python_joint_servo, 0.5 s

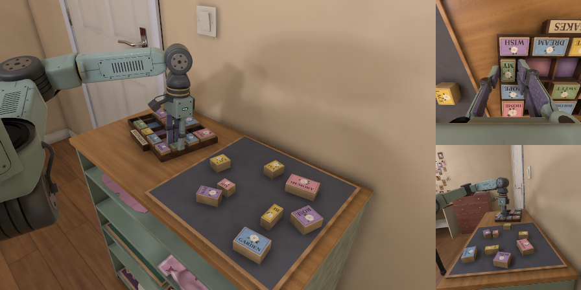R joints -58 100 84 106 76 98 157, 685 44 43, -9 4 -100, 44 90 0, 35. Torso joints 577. Base. Camera 107 -429 494, 73 42 -53, 50 -87 0
arm.servo_j([-1.011, 1.752, 1.469, 1.850, 1.333, 1.707, 2.739])
arm.gripper.move(0.035)
torso.move(0.577)
base.move(0.000, 0.000, 0.000)

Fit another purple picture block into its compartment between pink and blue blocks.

arm.servo_j([-1.006, 1.791, 1.419, 1.842, 1.278, 1.741, 2.706])
arm.gripper.move(0.067)
